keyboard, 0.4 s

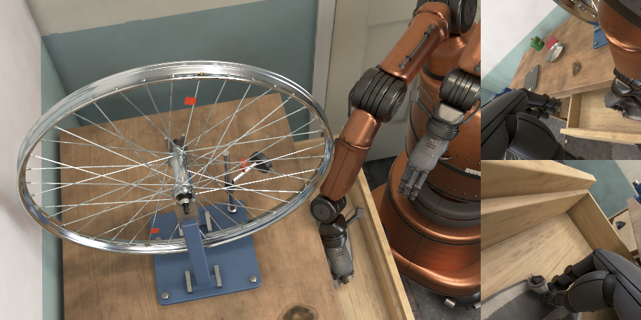R 189 1496 632, 0 100 1, 27 1 -96, 0, tips 12 32 106, 18 42 105, 7 44 106, -9 36 47. L 319 1155 713, 0 100 0, 57 0 82, 81, tips 13 10 103, 18 -89 104, 3 -89 105, -11 -90 102. Camera 2245, -4 83 55, 100 5 0

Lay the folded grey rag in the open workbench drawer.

R> s1 L> r1
